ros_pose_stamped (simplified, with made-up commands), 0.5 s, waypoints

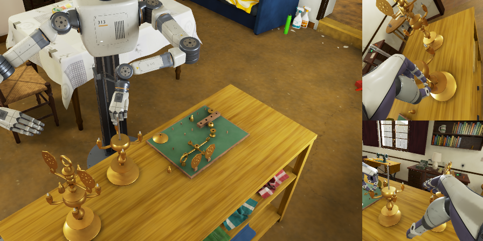R 550 -425 1178, 2 69 -72, 79 44 44, 96, tips 15 -12 123, 21 106 124, 4 106 125, -13 107 122, -28 104 102. L 523 -97 1075, 5 -2 -100, -86 51 -5, 4, tips 16 -33 124, 16 -59 125, 7 -45 64, -10 -42 58, -22 -41 53. Base. Camera 1721 -324 2156, -68 31 -66, 38 93 4
right_pose: {position: {x: 0.5502, y: -0.4254, z: 1.1784}, orientation: {x: -0.409, y: -0.834, z: -0.338, w: 0.155}}
right_gripper: {position: 0.0960}
right_thumb: {thumb_x: 0.0150, thumb_y: -0.0120, thumb_z: 0.1231}
right_index: {index_x: 0.0211, index_y: 0.1057, index_z: 0.1242}
right_middle: {middle_x: 0.0040, middle_y: 0.1063, middle_z: 0.1253}
right_ring: {ring_x: -0.0125, ring_y: 0.1067, ring_z: 0.1216}
right_little: {little_x: -0.0281, little_y: 0.1044, little_z: 0.1022}
left_pose: {position: {x: 0.5232, y: -0.0973, z: 1.0748}, orientation: {x: -0.494, y: 0.869, z: -0.022, w: 0.016}}
left_gripper: {position: 0.0043}
left_thumb: {thumb_x: 0.0157, thumb_y: -0.0327, thumb_z: 0.1241}
left_index: {index_x: 0.0158, index_y: -0.0589, index_z: 0.1254}
left_middle: {middle_x: 0.0065, middle_y: -0.0450, middle_z: 0.0643}
left_ring: {ring_x: -0.0096, ring_y: -0.0421, ring_z: 0.0578}
left_little: {little_x: -0.0216, little_y: -0.0409, little_z: 0.0526}
base: {forward: 0.0000, left: 0.0000, turn_left: 0.000}

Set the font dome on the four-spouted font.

left_pose: {position: {x: 0.5132, y: -0.0622, z: 1.0862}, orientation: {x: -0.535, y: 0.844, z: -0.041, w: -0.003}}
left_gripper: {position: 0.0196}
left_thumb: {thumb_x: 0.0148, thumb_y: -0.0230, thumb_z: 0.1241}
left_index: {index_x: 0.0148, index_y: -0.0710, index_z: 0.1254}
left_middle: {middle_x: 0.0066, middle_y: -0.0433, middle_z: 0.0705}
left_ring: {ring_x: -0.0096, ring_y: -0.0406, ring_z: 0.0645}
left_little: {little_x: -0.0211, little_y: -0.0387, little_z: 0.0575}
base: {forward: -0.0001, left: 0.0000, turn_left: 0.000}
